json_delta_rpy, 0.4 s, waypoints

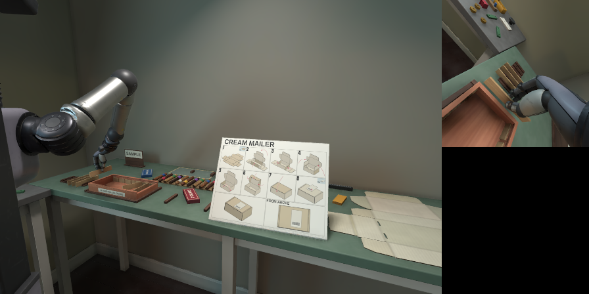R 484 -102 87, 1 0 -100, 49 87 1, 0, tips 12 33 104, 20 45 105, 5 45 105, -8 36 47. Base. Camera -627 -513 411, 97 -14 -20, -14 -99 1

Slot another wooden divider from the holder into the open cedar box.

{"arm": {"position": {"x": -65.2, "y": -110.9, "z": -8.3}, "rotation": {"roll": -0.1, "pitch": 0.3, "yaw": 0.1}, "thumb": {"thumb_x": 0.9, "thumb_y": 8.4, "thumb_z": -2.8}, "index": {"index_x": -1.2, "index_y": -3.8, "index_z": -1.8}, "middle": {"middle_x": -0.7, "middle_y": -3.5, "middle_z": -1.9}, "ring": {"ring_x": 0.1, "ring_y": -0.7, "ring_z": 0.7}}, "base": {"forward": -0.2, "left": -0.1, "turn_left": 0.0}}
